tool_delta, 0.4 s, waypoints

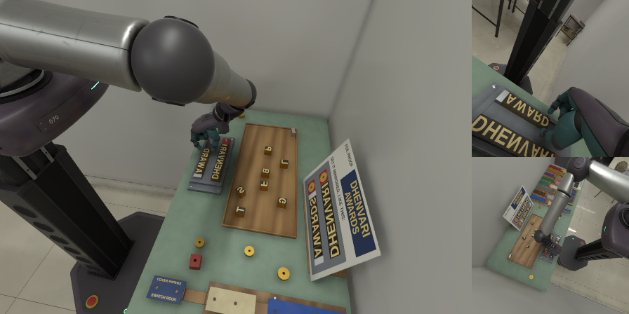R -91 559 562, 1 100 1, -98 1 20, 19, tips 15 23 124, 15 69 125, 6 45 65, -10 41 58, -22 41 53. Base. Camera 610, 1 73 68, 100 -1 0

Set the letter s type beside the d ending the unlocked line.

R512486473500501552502t500499500i500503500m500499508r500500505l501498506
